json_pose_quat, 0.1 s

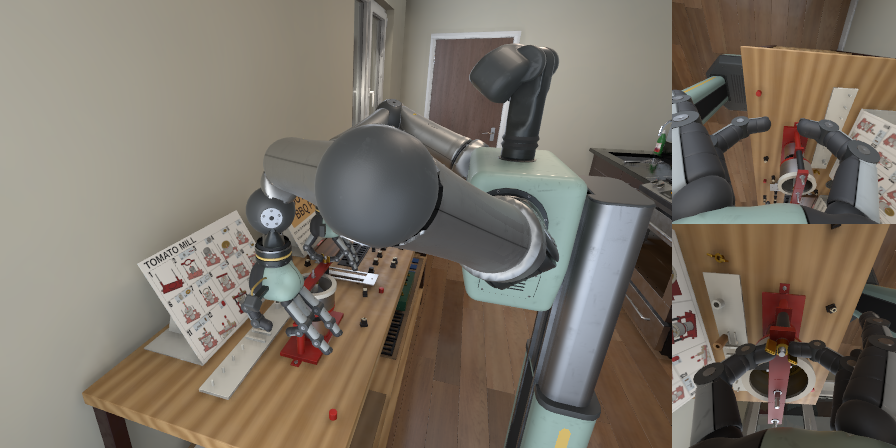R 494 -91 189, 0 1 -100, -99 -16 0, 11, tips 0 -17 129, 23 86 141, 0 11 131, -23 87 141. L 430 317 253, 0 -1 -100, 100 0 0, 27, tips 0 23 129, 23 -100 131, 0 -21 131, -23 -102 129. Base. Camera 157 804 676, 30 -88 -36, -95 -33 1
{"right": {"position": [0.494, -0.091, 0.189], "rotation": [0.004, -0.762, 0.648, 0.001], "gripper": 0.011, "thumb": [0.000, -0.017, 0.129], "index": [0.023, 0.086, 0.141], "middle": [0.000, 0.011, 0.131], "ring": [-0.023, 0.087, 0.141]}, "left": {"position": [0.430, 0.317, 0.253], "rotation": [0.003, 0.708, 0.706, -0.005], "gripper": 0.027, "thumb": [0.000, 0.023, 0.129], "index": [0.023, -0.100, 0.131], "middle": [0.000, -0.021, 0.131], "ring": [-0.023, -0.102, 0.129]}, "base": [0.000, 0.000, 0.000]}

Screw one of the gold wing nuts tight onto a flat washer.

{"right": {"position": [0.493, -0.090, 0.190], "rotation": [0.003, -0.607, 0.795, 0.000], "gripper": 0.000, "thumb": [0.000, -0.012, 0.126], "index": [0.023, 0.079, 0.145], "middle": [0.000, 0.002, 0.126], "ring": [-0.023, 0.080, 0.145]}, "left": {"index": [0.023, -0.103, 0.128]}}
